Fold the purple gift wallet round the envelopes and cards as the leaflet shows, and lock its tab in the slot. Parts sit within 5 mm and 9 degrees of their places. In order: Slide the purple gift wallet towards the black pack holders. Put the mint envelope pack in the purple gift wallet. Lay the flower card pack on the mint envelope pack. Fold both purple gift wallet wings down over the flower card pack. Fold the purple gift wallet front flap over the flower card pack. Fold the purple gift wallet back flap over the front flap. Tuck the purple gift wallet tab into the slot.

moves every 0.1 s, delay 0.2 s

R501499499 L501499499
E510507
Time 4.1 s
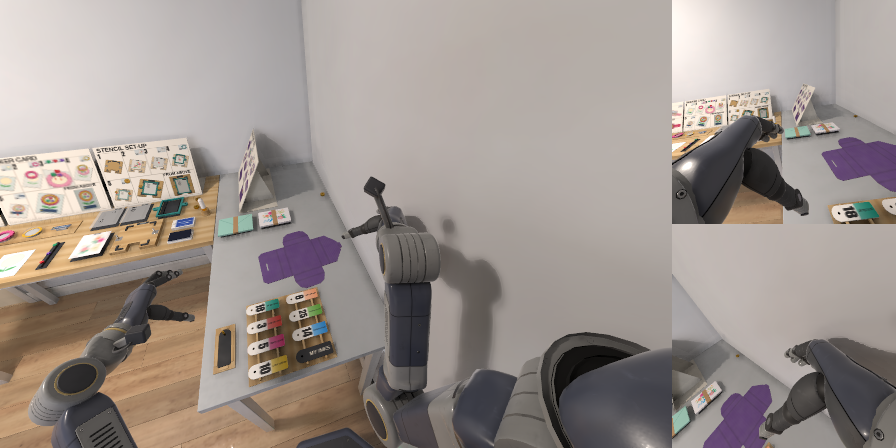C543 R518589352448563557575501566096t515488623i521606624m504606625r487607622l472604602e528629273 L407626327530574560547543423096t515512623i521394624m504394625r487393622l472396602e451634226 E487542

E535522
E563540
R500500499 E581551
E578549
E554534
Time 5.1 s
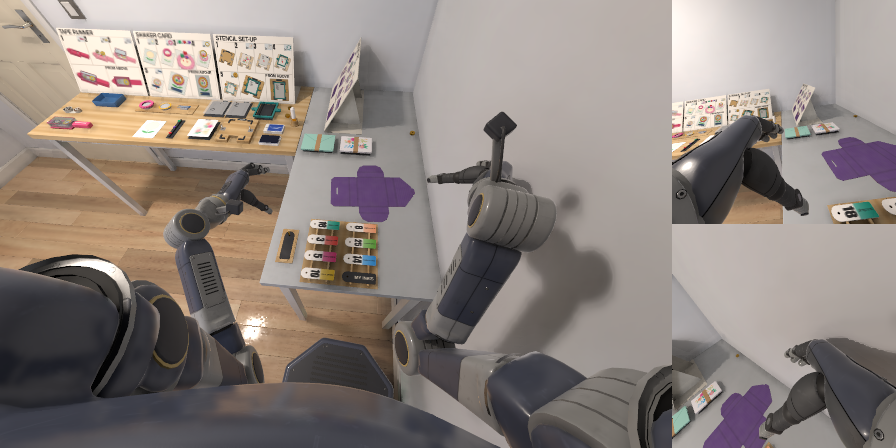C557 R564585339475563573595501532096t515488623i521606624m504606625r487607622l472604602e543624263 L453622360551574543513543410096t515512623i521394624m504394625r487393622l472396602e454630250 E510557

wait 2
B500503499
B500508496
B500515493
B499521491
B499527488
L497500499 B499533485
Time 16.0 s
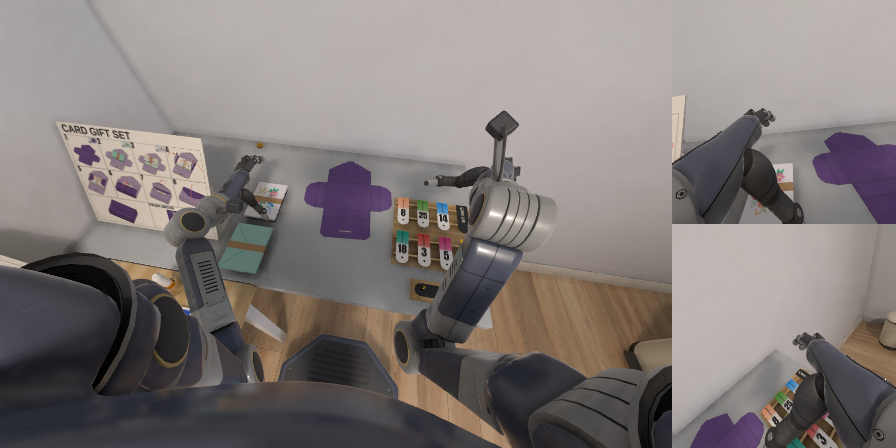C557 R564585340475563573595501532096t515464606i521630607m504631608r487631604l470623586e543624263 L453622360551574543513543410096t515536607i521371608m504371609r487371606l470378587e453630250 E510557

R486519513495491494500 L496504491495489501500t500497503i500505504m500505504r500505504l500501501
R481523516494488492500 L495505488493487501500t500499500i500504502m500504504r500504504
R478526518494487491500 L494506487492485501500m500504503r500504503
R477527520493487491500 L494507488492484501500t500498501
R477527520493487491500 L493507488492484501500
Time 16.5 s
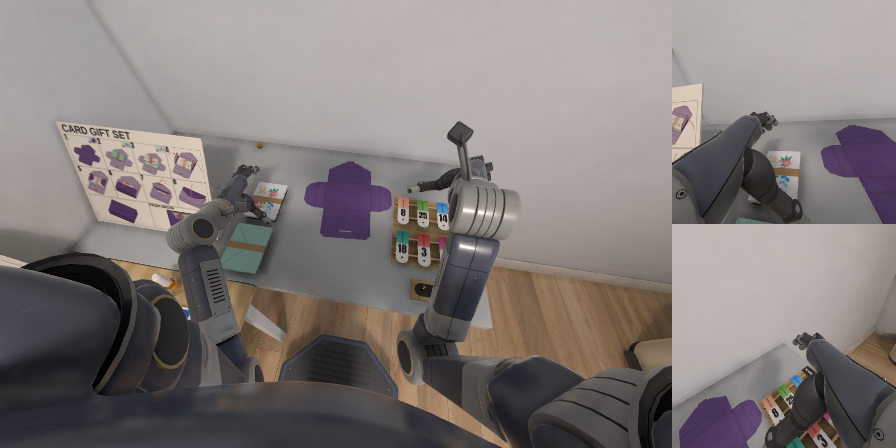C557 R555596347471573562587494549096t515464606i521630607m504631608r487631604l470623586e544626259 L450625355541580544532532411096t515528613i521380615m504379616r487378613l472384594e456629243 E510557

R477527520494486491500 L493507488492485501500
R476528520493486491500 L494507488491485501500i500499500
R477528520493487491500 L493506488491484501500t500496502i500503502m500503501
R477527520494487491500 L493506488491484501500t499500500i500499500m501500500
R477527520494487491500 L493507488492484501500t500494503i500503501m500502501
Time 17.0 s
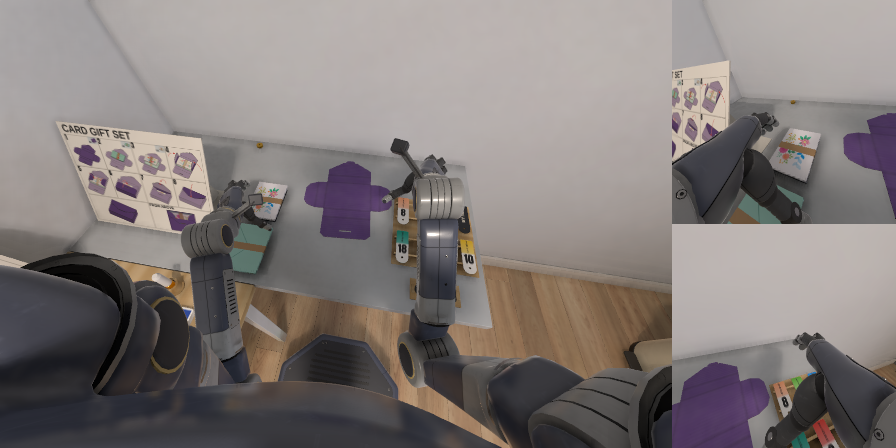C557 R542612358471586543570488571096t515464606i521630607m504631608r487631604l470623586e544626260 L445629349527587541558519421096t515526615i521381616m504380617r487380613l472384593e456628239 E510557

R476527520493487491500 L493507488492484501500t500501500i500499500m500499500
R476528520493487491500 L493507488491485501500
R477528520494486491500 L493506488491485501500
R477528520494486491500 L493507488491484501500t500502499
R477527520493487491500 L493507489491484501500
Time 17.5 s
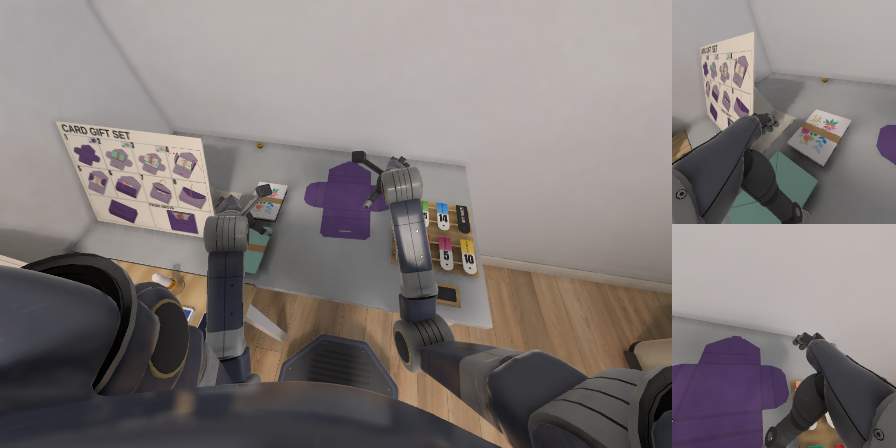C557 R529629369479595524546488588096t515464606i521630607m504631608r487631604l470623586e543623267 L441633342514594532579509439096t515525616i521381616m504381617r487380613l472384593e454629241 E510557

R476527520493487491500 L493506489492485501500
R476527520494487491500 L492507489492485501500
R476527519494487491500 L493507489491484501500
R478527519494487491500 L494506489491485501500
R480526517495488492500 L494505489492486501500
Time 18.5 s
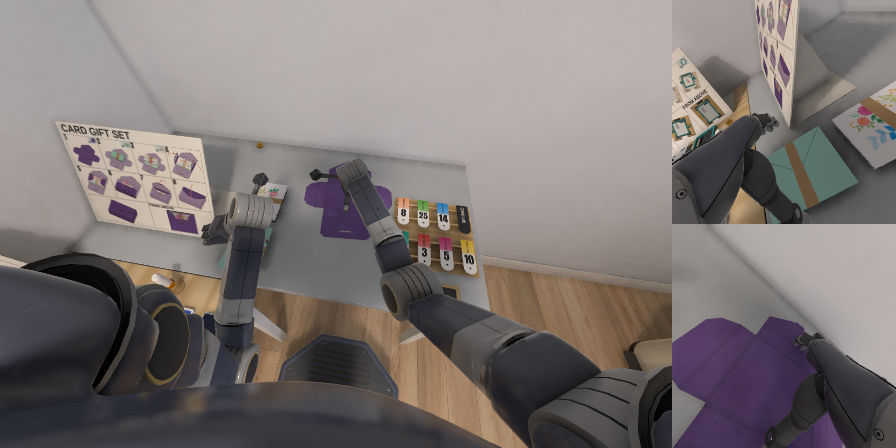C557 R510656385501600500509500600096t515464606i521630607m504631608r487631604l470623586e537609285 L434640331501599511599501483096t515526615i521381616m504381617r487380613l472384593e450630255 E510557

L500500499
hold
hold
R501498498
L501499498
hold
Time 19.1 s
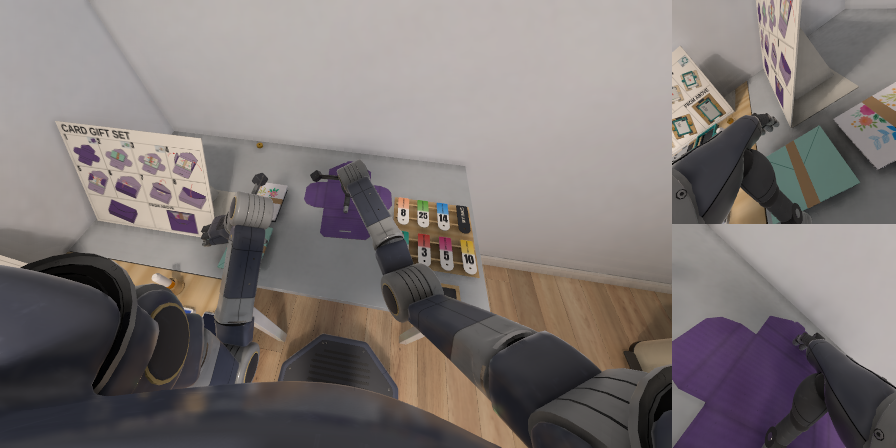C557 R510656385500600501509499600096t515464606i521630607m504631608r487631604l470623586e537610284 L434640331501599511599501483096t515526615i521381616m504381617r487380613l472384593e450630255 E510557

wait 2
R500500499
R500502499
R500503499
R500504500
R500505500
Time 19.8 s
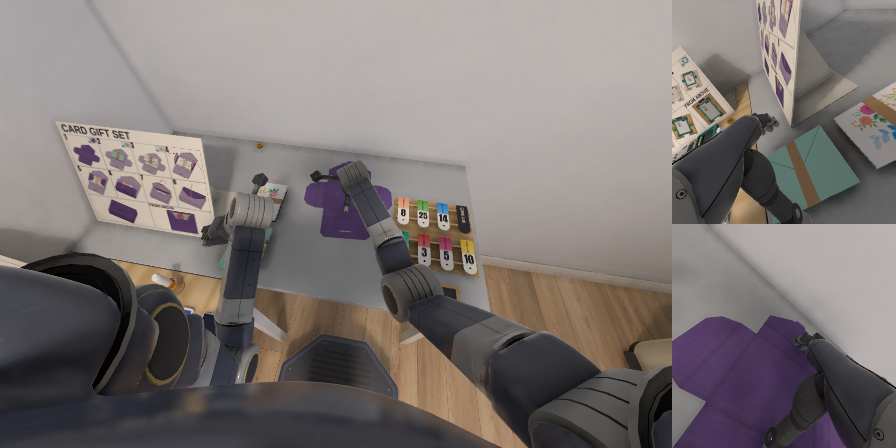C557 R510657385500600501509499600096t515464606i521630607m504631608r487631604l470623586e537610284 L434640331501599511599501483096t515526615i521381616m504381617r487380613l472384593e450630255 E510557

R501504499
R501504499
R501504499
R500504499
R500506498
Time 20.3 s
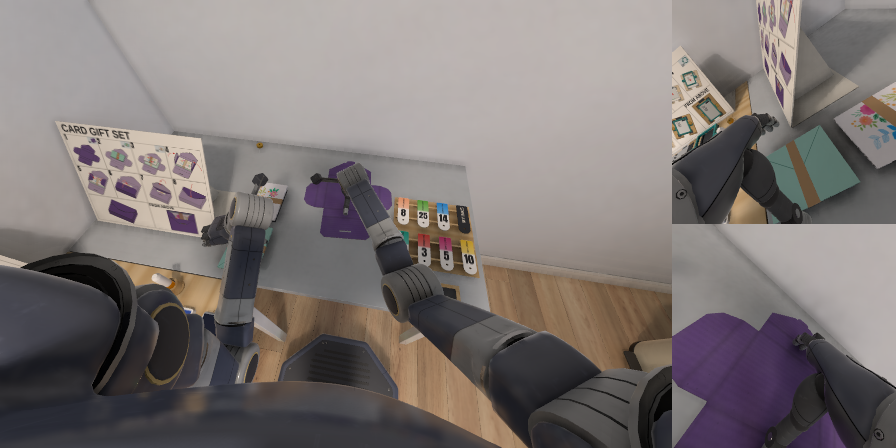C557 R510659385500600501509499600096t515464606i521630607m504631608r487631604l470623586e537610285 L434640331501599511599501483096t515526615i521381616m504381617r487380613l472384593e450630255 E510557

R501499499
Rm501499501
hold
R500499498
hold
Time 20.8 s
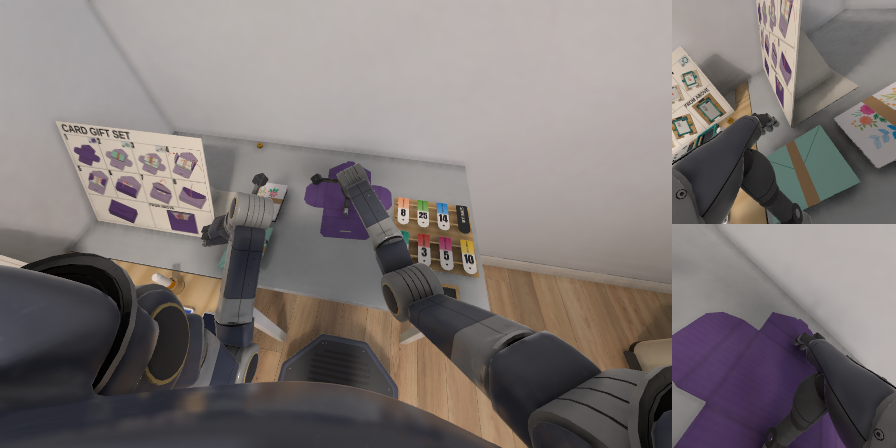C557 R510659385500600501509499600096t515463606i521630607m504631608r487631604l470623586e537610285 L434640331501599511599501483096t515526615i521381616m504381617r487380613l472384593e450630255 E510557

hold
R500501499
R500502498
R497502491
R494502484m500499501
R492502480500501499500
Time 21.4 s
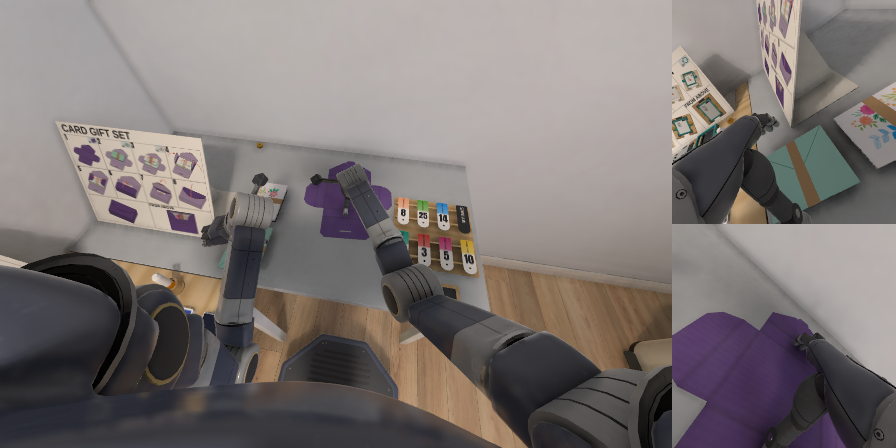C557 R510660385500600501509499600096t515464606i521630607m504631608r487631604l470623586e537611283 L434640331501599511599501483096t515526615i521381616m504381617r487380613l472384593e450630255 E510557

R492502479499502499500
R492502479
R492502480500501500500m500498501
R492502479500502500500
R492502479m500497502
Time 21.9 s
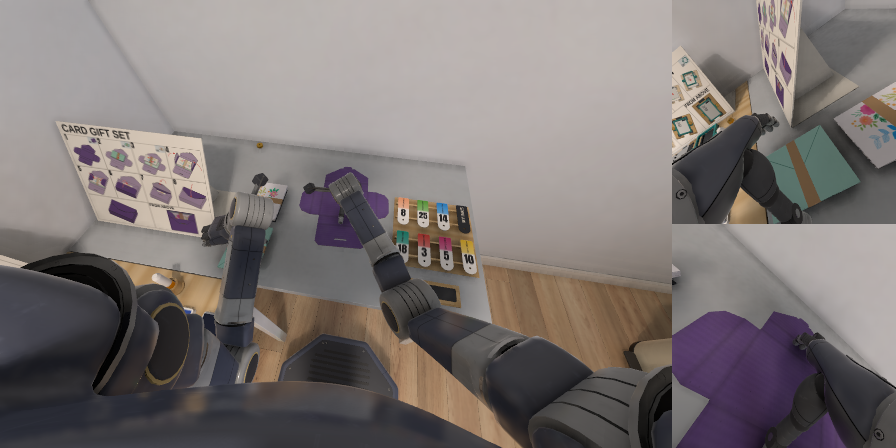C557 R506660375501600501511499599096t515464606i521630607m504632608r487631604l470623586e537616276 L434640331501599511599501483096t515526615i521381616m504381617r487380613l472384593e450630255 E510557

R492502479499501500500t501500501
R492502479499502500500
R492502479
R492502479500501500500m500496502
R492502479500501500500
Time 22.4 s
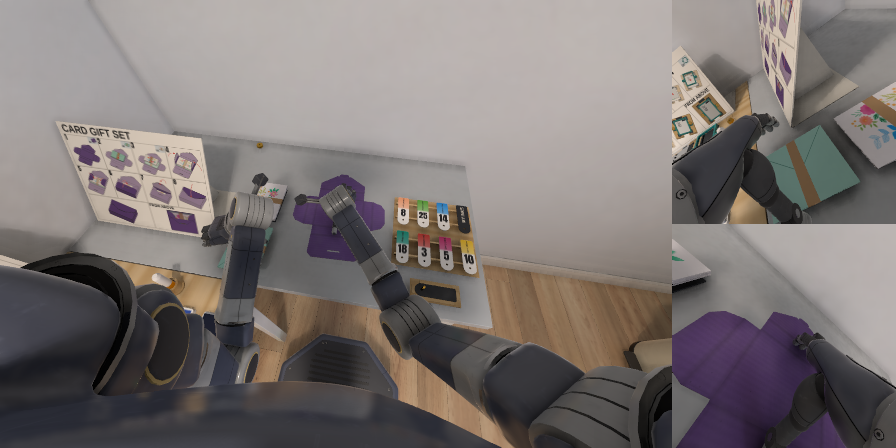C557 R501660364500600501514499599096t515463606i521630607m504631608r487631604l470623586e537620269 L434640331501599511599501483096t515526615i521381616m504381617r487380613l472384593e450630255 E510557

R492502479499502500500t500501500
R492503479
R492503479500501500500
R492502479500502500500t501500500
R492502479
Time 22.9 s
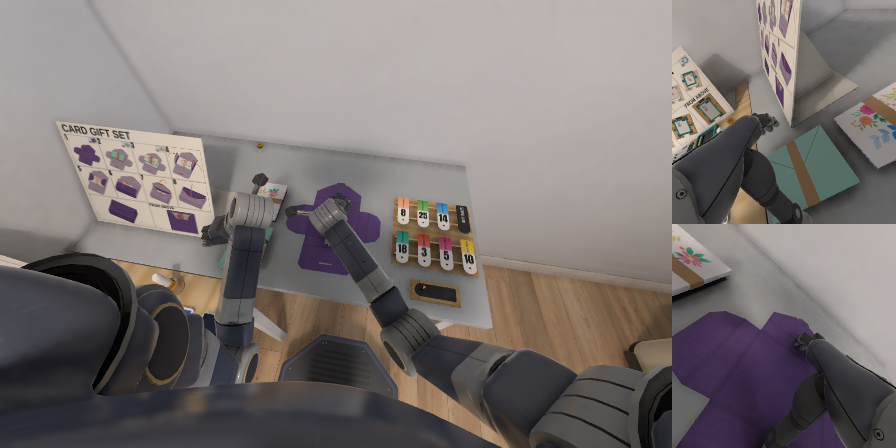C557 R496660354500600501516499599096t515464606i521630607m504631608r487631604l470623586e538623263 L434640331501599511599501483096t515526615i521381616m504381617r487380613l472384593e450630255 E510557

R493503480499501500500
R494503483499501500500
R496502489
Rm501497502
hold
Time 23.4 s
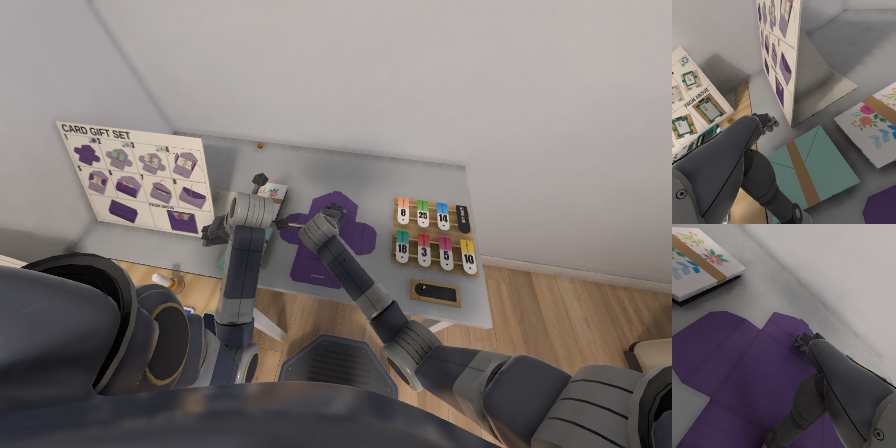C557 R492660345500600502518498598096t515464606i521630607m504631608r487631604l470623586e538625259 L434640331501599511599501483096t515526615i521381616m504381617r487380613l472384593e450630255 E510557

hold
R503492497t500501502i500499501r500499501l500502498
R505483496t500503503i500497502m500496503r500497503l500501500
R505482498501499500500t500504503i500496502m500499500
R506487499502497500500t500508505i500494503m500499500r500494505l501496504
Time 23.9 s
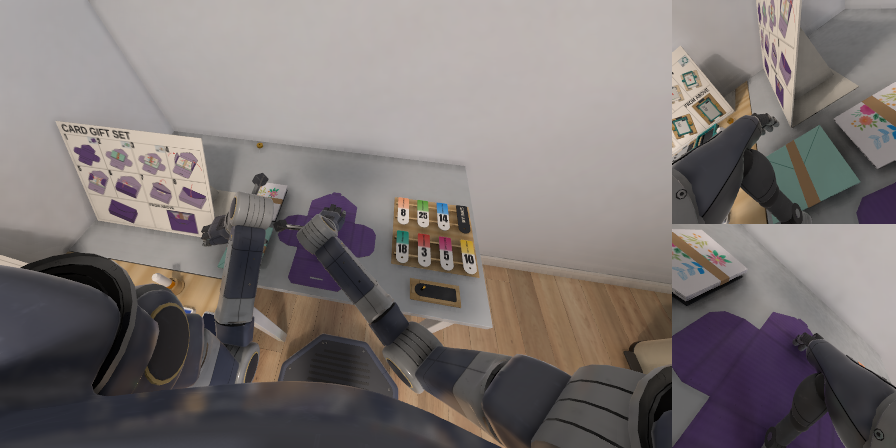C557 R493656344500600501518499598096t515464608i521629608m504628610r487630605l470624585e538625259 L434640331501599511599501483096t515526615i521381616m504381617r487380613l472384593e450630255 E510557

R508491500503494499500t500504504i500496504m500497504
R510491500504493499500t500500501i500502499m500501500r500496503l501498502 L501501499
R512491500504492500500t500501501i500501500m500499501r500497502l500500501 L501510499
R513491500504491500500t500502502i500496504m500495504r500496504l500496504 L500520500
R513491499505491499500t500508506i500490509m500489509r500496504 L500522500
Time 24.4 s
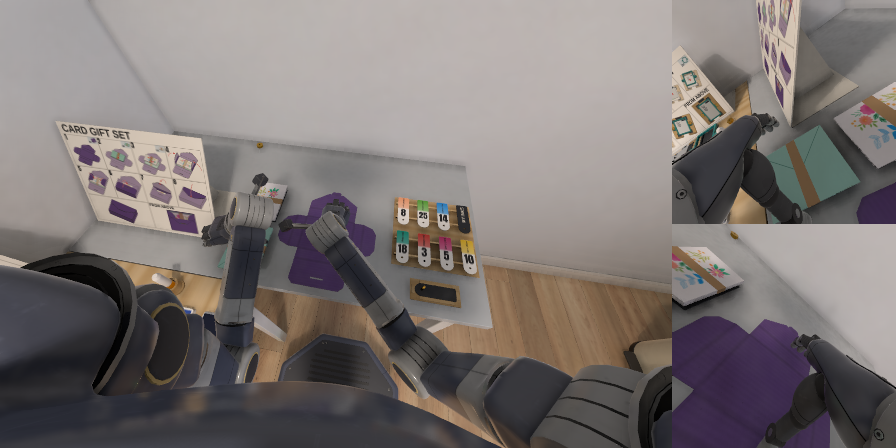C557 R498651344501600507507493599096t515469612i521626610m504627611r487623610l472618592e542626256 L434642331501599511599501483096t515526615i521381616m504381617r487380613l472384593e450630254 E510557

R514491499505491499500t500504503i500499500m500499500r500498502l500499500 L500520499
R514492498505491499500t500507503i500496501m500499500r500496502l500499501 L500516499
R514492498505492500500t500501500i500491505m500493504r500492505l500495504 L500512499t500498502i500506504m500504503r500503503l500504503
R515492498505492500500t500507504m500489508r500489507 L500507499t500488507i500514508m500512508r500511507l500511509
R515493498505491499500t500508505i500490507m500489508r500488506l500492506 Li500514508r500512507l500511508
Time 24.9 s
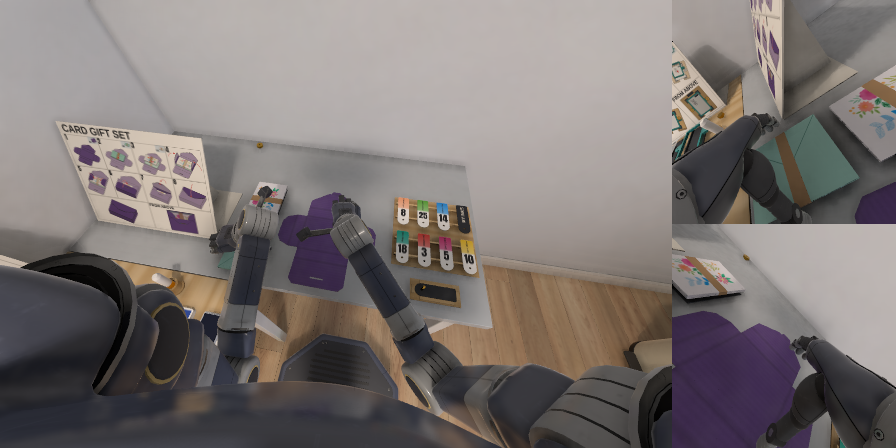C557 R505646345500599516490484598096t515478617i521618616m504620616r488617616l472613596e548629250 L434652332501599511599500483096t515526616i521382617m504381618r487380613l472385594e451630248 E510557

R515494497505491499500t500509505i500494504m500489505r500494503l500494504 Lt500490505i500512505m500513505r500513506l500509506
R515495497504491499500t500507504i500492504r500495501l500493504 L501499499t500496502i500501501m500506502r500509503l500504503
R516495498504491499500t500507503r500494500 Lt500492503i500502501m500501500
R517495498505492500500t500511502i500490501m500494500l501495503 Lt500484505i500504502r500501501l500501501
R517496498505492500500t500510501r500494500l501496503 Lt499478506i500509503m500503500r500502501
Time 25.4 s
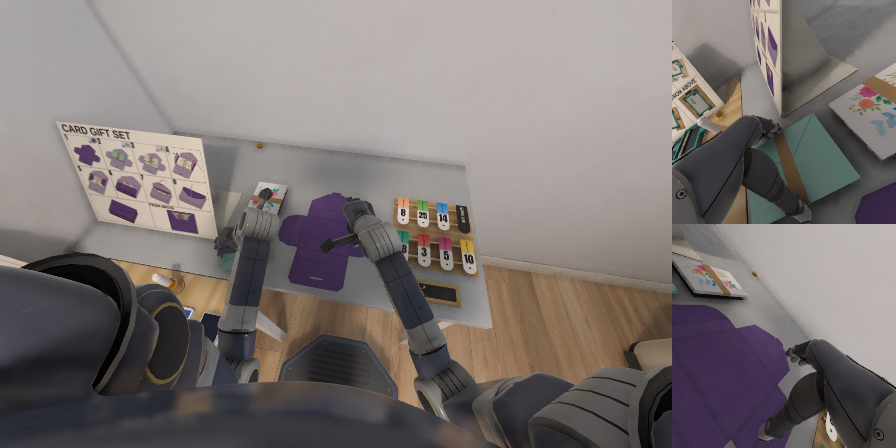C557 R513643344498597525473476593096t515488623i521604625m504604625r488604621l472602603e553630243 L434653332501599511599501483096t516519621i521392623m504393625r487394621l472399604e451630248 E510557

R516497498505491499500t500506500i500495500m500491500r500494500 L500498499t499477505i500510503m500505500
R516497498505491499500t500504500i500494500m500494500r500494500l500495503 L499492499i500511503m500506501r500502500
R517497497504491499500t500506500i500493500m500491500r500494500l500493503 L500484500t499480504
R518497497504491500500m500495500r500494500l500492503 L505482501500504501500
R518498498505491500500t500505500i500494500m500495500r500494500l500495502 L511485502500509501500r501501500
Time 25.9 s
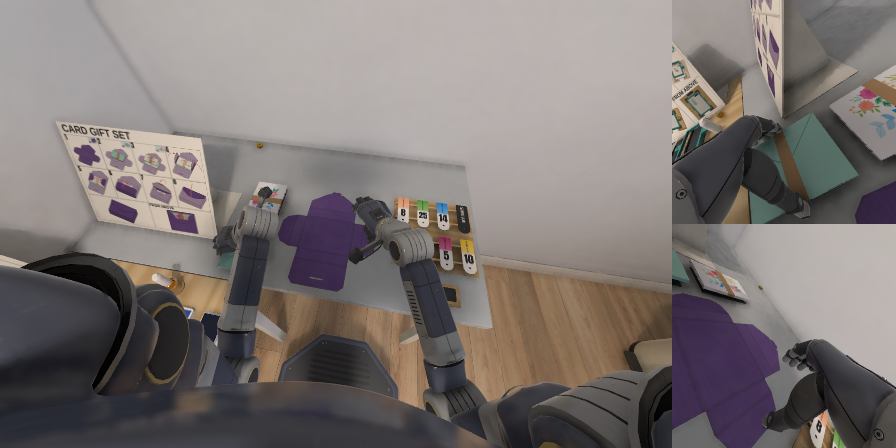C557 R522641344495594533458468585078t515500624i521592625m504594625r488595621l472595607e555630236 L434649332501599511599500483096t515515622i521392623m504392624r487392621l472399604e451630250 E510557

R517498498504492499500t500505500i500494500m500495500r500494500l500497501 L517492503500513500500
R513498498503494499500t500505500m500495500r500495500 L521497504500517500500
R507498499502497500500t500502500i500498500m499500500l500499500 L523499504500518500500
R503499499501499500500t500508500i500495500m500498500 L523500504500518500500
Rt500503500i500498500m500499500 L523500504500519500500
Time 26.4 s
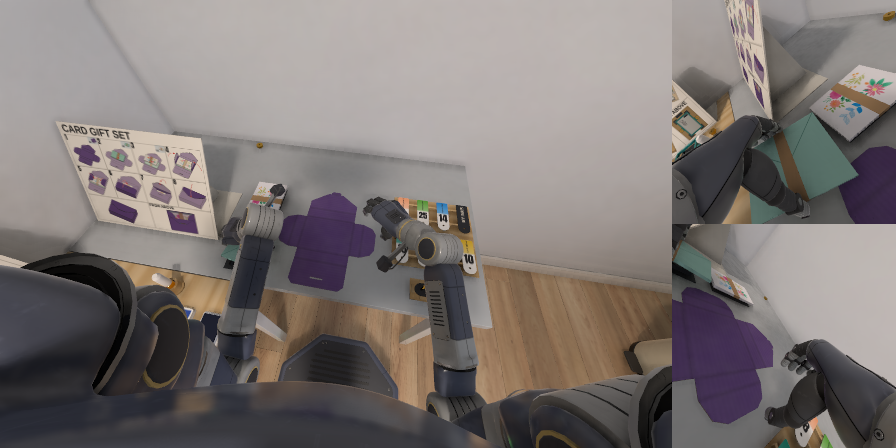C557 R530640344491592538447463576064t515507624i521585625m504587625r488586621l473587610e555630234 L443645334503599510591501458096t515515622i521392623m504392624r488391620l472399604e450630249 E510557

R500500499t500508500i500496500m500496500 L523499504500519499500
Rt500498500i500502500m500499500 L523499504500518499500
L523499505501518500500
Ri500503500 L523499505501519500500
L523500504500519500500
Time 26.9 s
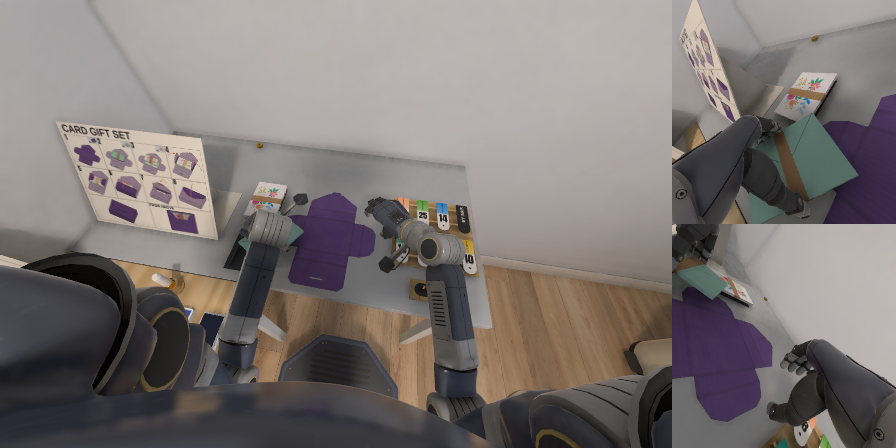C557 R530640343491592538447463576058t515511624i521583625m504585625r488586621l473587609e555630234 L456645337507599508570501429096t515515622i521392623m504392624r488391620l472399604e450630246 E510557

L523500504500518500500t499482504m500507501r500502501
L523499505500518500500
L522499504500518499500
L522499504500518499500
L523500505501518500500
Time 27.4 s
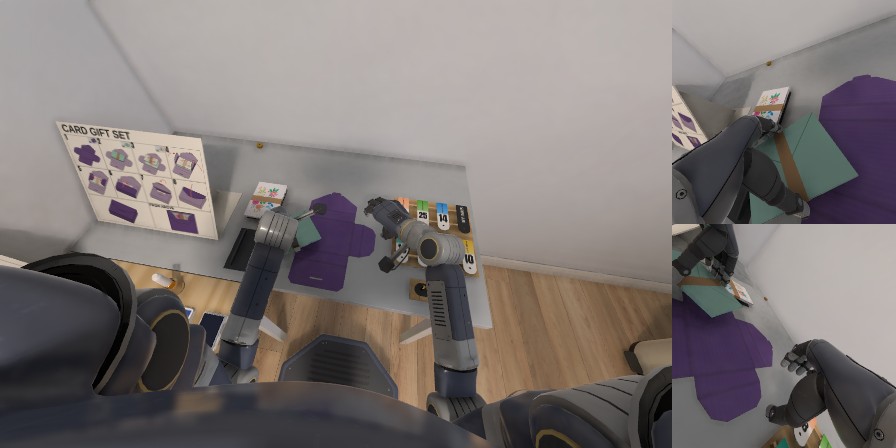C557 R530640343491592538447463576060t515509624i521584625m504585625r488586621l473587609e555630234 L469645340509599505541501409096t515515622i521392623m504392624r488392621l472399604e450630247 E510557

L523501505501518500500
L522503504500517500500
L520505504500515500500
L520507504500514499500
L519508504500513499500
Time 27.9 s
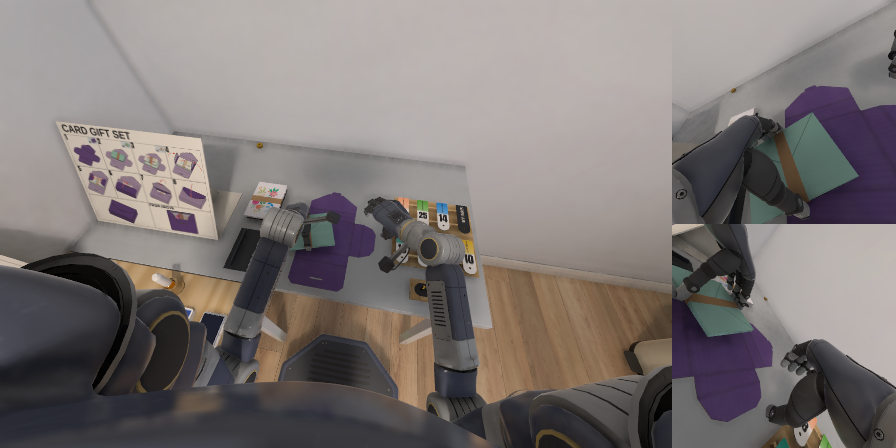C557 R530640343491592538447463576060t515509624i521584625m504585625r488586621l473587609e555630234 L481647342510600502509501400096t515515622i521392623m504392624r488392621l472399604e449630251 E510557

L519508504501513500500
L519508504501513500500t501482504i499511503r500502501
L516507503500511499500
L511505502500508499500
L506502501500504500500r500503501
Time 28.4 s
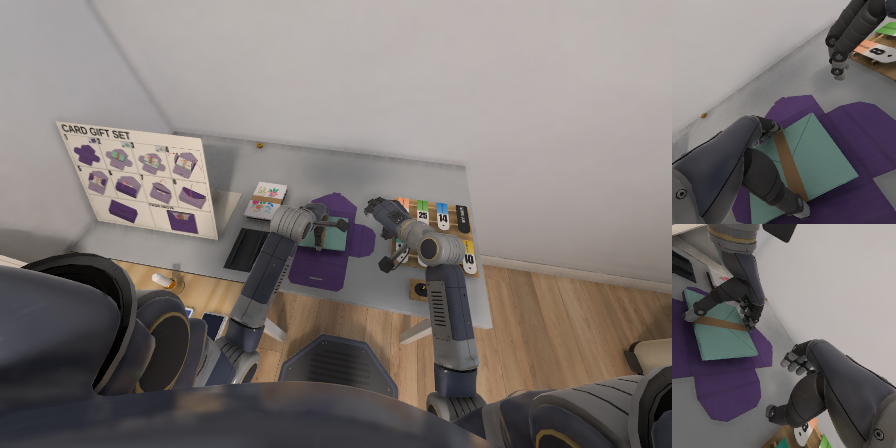C557 R530640343491592538447463576060t515509624i521584625m504585625r488586621l473587609e555630234 L491652345510599499484501401096t515515622i521392623m504392624r488392621l472399604e449630255 E510557

hold
hold
hold
L499502499
L499504498t499482504
L500505498501501499500
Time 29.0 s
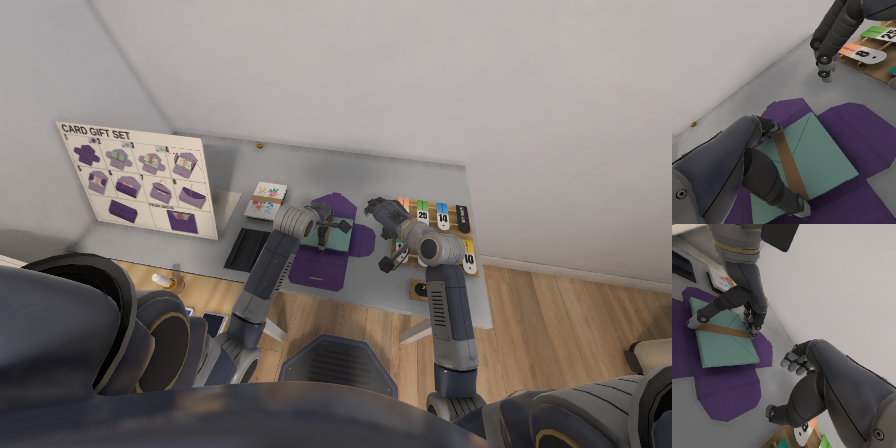C557 R530640343491592538447463576060t515509624i521584625m504585625r488586621l473587609e555630234 L493653345510599499481501402096t516515622i521392623m504392624r487392621l472399604e449630255 E510557

L500505499t499487504i500509503m501505501
L500504499t500496501i500503501m500502500r500501500
L500501499t501500500i500499499m500499499r500499499l500499499
Lt500501499i500497498m500497498r500497499l500498498
Lt500501500i500496498m500496498r500496498l500496497
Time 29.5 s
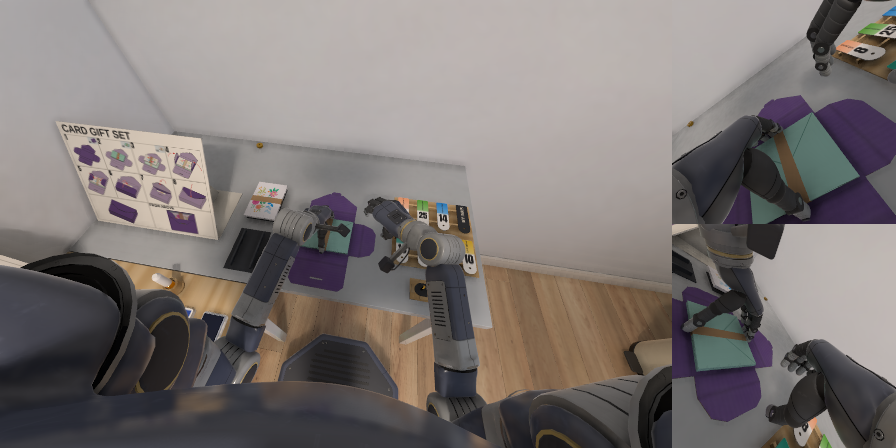C557 R530640343491592538447463576060t515509624i521584625m504585625r488586621l473587609e555630234 L493655345511599499480502402096t516517621i521392623m504392624r487392621l472399604e449630253 E510557

Lt501503499i500496497m500495497r500495497l500495497
Lt500507496i500493496m500493496r500493496l500493495
Lt499504497i500496498m500496498r500496498
Lt499501498i500499500m500499500l500496497
Lt499498500l500497499
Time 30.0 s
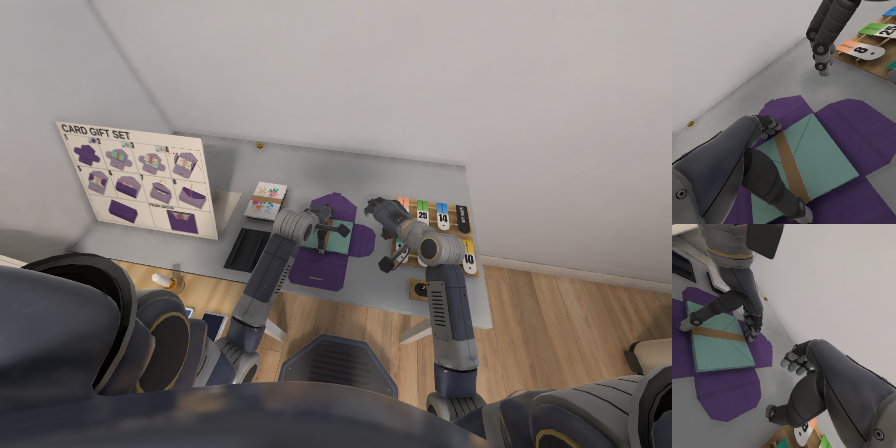C557 R530640343491592538447463576060t515509624i521584625m504585625r488586621l473587609e555630234 L493655345511599499480502402096t516523618i521384618m504384620r487384617l472391598e449630253 E510557

hold
hold
L500498499t500499500
L500490499
L499481500t500497501i500503501m500503501r500503501l500502501
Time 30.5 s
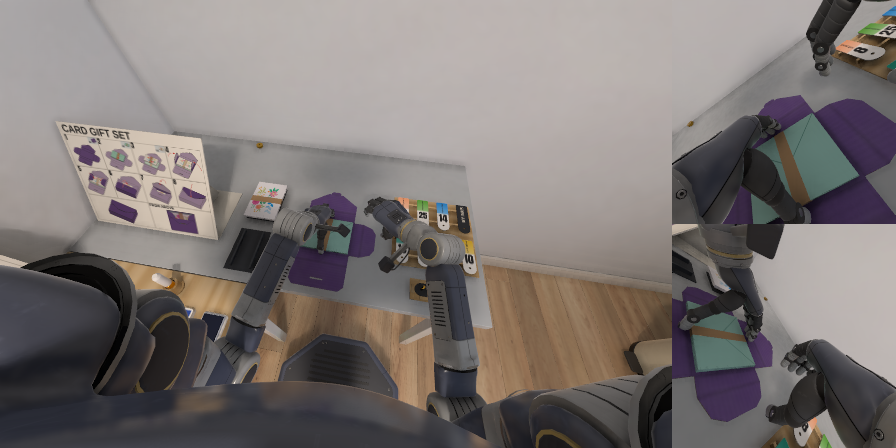C557 R530640343491592538447463576060t515509624i521584625m504585625r488586621l473587609e555630234 L493655345511599499480501402096t515521618i521386620m504385621r487385617l472388597e449630253 E510557

L496476501500497500500m500502500
L492478503500493500500i500502501m500502501
L487485507500488500500t500497501i500502501
L482493510499484500500t500491503i500505502m500502501
L480497511500482500500t500501500i500499500m500500501
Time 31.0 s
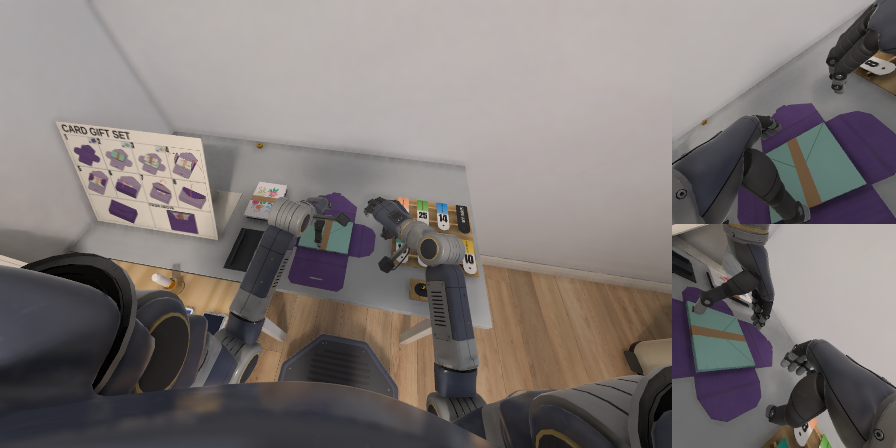C557 R530640343491592538447463576060t515509624i521584625m504585625r488586621l473587609e555630234 L490645347511599501490502400096t515517619i521389621m504387622r487387618l472390598e449630259 E510557

L480498511500482500500t500499500i500501500m500501500
L480497511500483500500t500506498i500497499m500499500
L480497511500483501500t500503500
L480498511500482501500
L480497511500482500500
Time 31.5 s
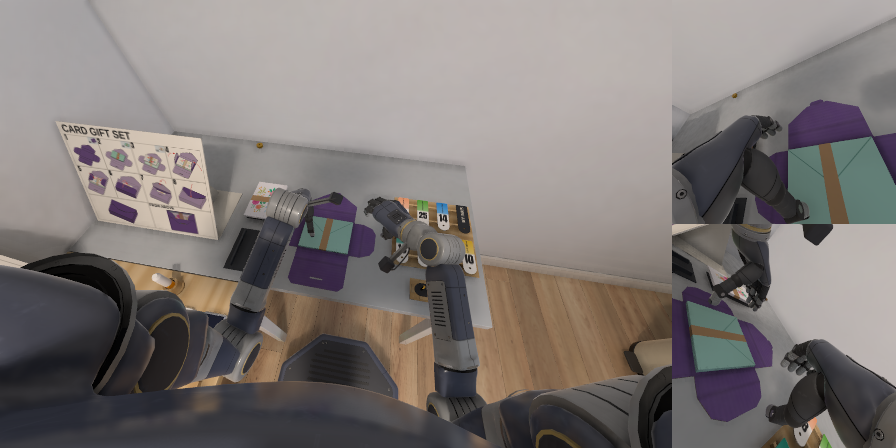C557 R530640343491592538447463576060t515509624i521584625m504585625r488586621l473587609e555630234 L478643354511599504524501403096t515518620i521389621m504388622r487387618l472390598e449629263 E510557

L480497511500482500500
L481496511500483500500
L481497510500483500500
L480497510500482500500
L481497511500482501500e497495518
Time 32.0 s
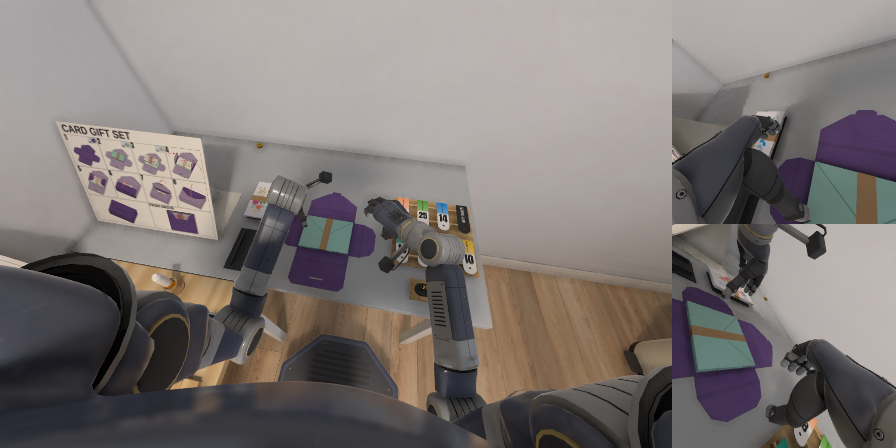C557 R530640343491592538447463576060t515509624i521584625m504585625r488586621l473587609e555630234 L467642360509599507556501417096t515518620i521388621m504388622r487387618l472390598e450628270 E510557

L481497511500483501500
L480497511500483500500
L480497511500482500500
L481497511500482500500
L481497511500483500500
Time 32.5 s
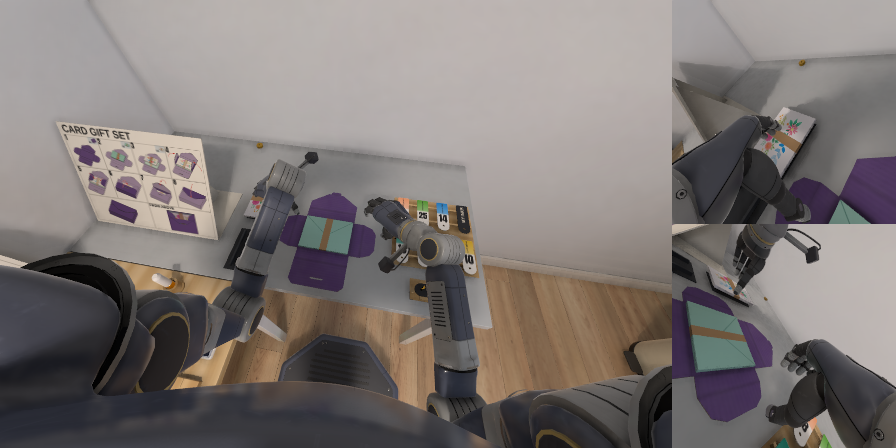C557 R530640343491592538447463576060t515509624i521584625m504585625r488586621l473587609e555630233 L456641367506599509580501441096t515518620i521388621m504388622r487387618l472390598e449625280 E510557

L481497511500483500500
L481497511500483500500
L481497510500483500500
L483497509500485500500
L487497507500488501500
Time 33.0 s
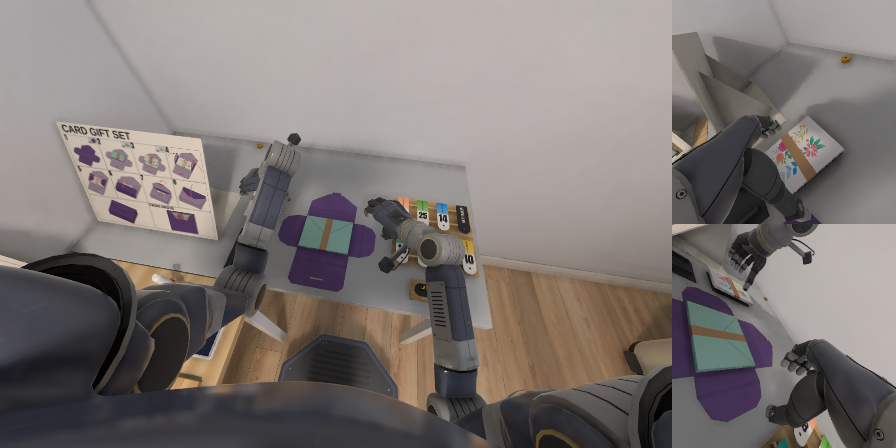C557 R530640343491592538447463576060t515509624i521584625m504585625r488586621l473587609e555630233 L445640373503599510595500470096t515518620i521388621m504388622r487387618l472390598e450621290 E510557

L492498504500492501500
L496499502
L499499500
hold
hold
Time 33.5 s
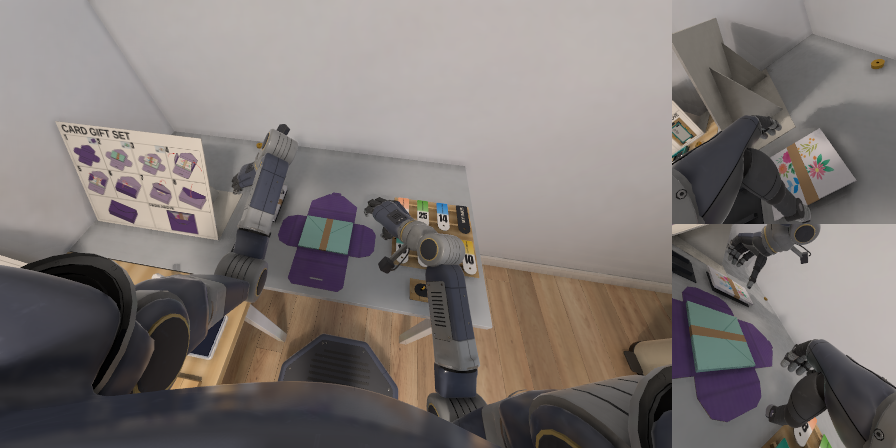C557 R530640343491592538447463576060t515509624i521584625m504585625r488586621l473587609e555630233 L441639376501599510598501483096t515518620i521388621m504388622r487387618l472390598e450618295 E510557

L501510499500499500500
L501521499
L501524499
L500521499
L500517499
L500512499
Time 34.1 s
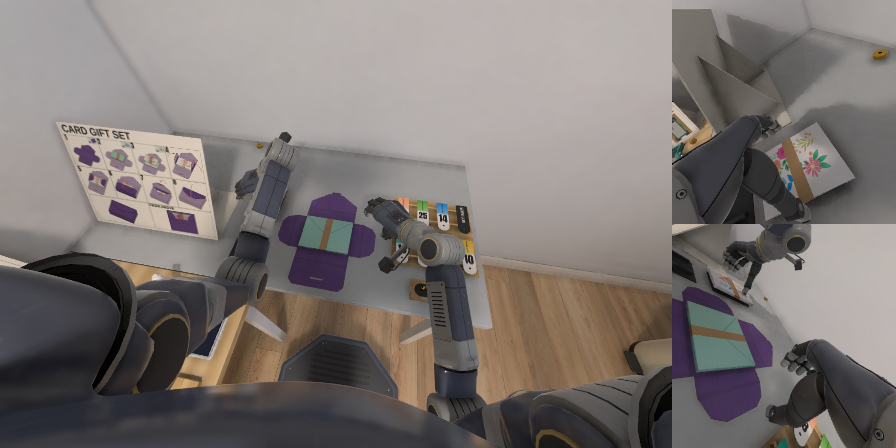C557 R530640343491592538447463576060t515509624i521584625m504585625r488586621l473587609e555630233 L441648376501599510599501483096t515518620i521388621m504388622r487387618l472390598e451620292 E510557

L500506499
L500502499
hold
Lt500496502i500504502m500505502r500503502l500505504
Lt500487504i500512504m500512503r500510504l500510507
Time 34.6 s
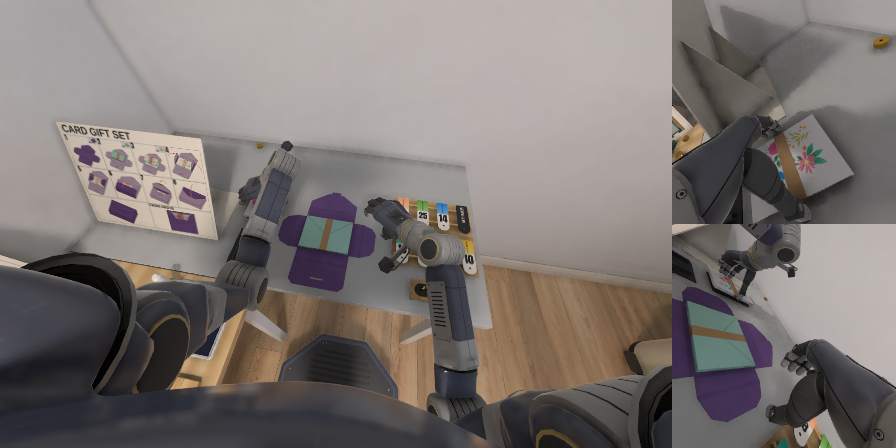C557 R530640343491592538447463576060t515509624i521584625m504585625r488586621l473587609e555630233 L441653376501599510599501483096t515518620i521388621m504388622r487387618l472390598e451621291 E510557

Lt500487504i500512504m500512503r500511503
Lt500489503i500509503m500510502r500510502l501508504
Lt500499500i500496499m500502501r500501500l501500500
Lt500491502i500498499m500502501r500501500l500498499
Lt499484503i500502500m500503501
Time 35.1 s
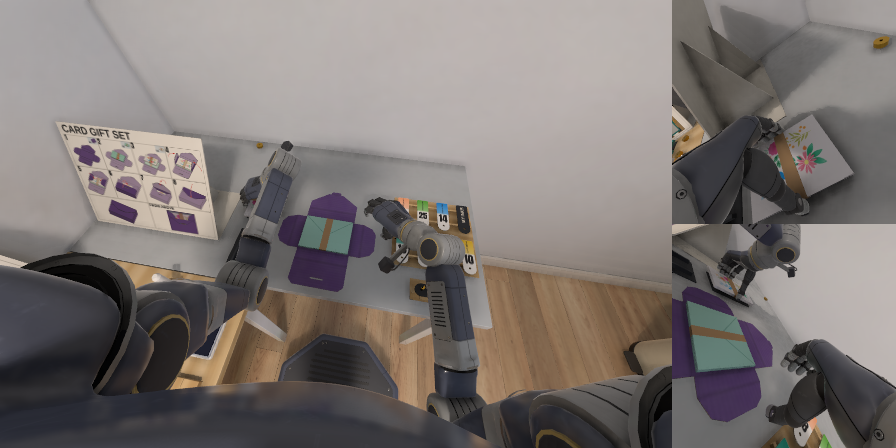C557 R530640343491592538447463576060t515509624i521584625m504585625r488586621l473587609e555630233 L441653376501599510599501483096t516513622i521397624m504397625r487397621l472401605e451621291 E510557

Lt499483503i500505501m500505500r500503501
Lt499481504i500509504m500512500r501505501l500503501
Lt499481504i500510504l500504502
hold
Lt498480504
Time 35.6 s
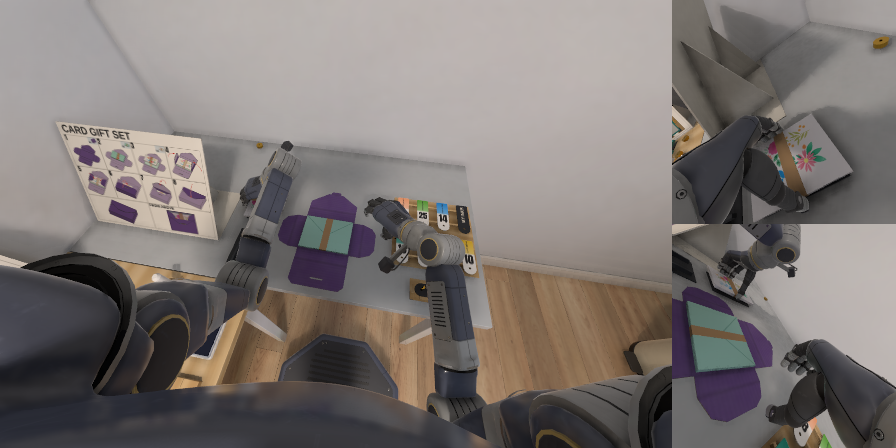C557 R530640343491592538447463576060t515509624i521584625m504585625r488586621l473587609e555630233 L441652376501599510599501483096t516510623i521395624m504396625r487396621l472401605e451621291 E510557

Li500507502m501509500
hold
L501499499
L501492499
L501484499500501500500
L504482497500504500500
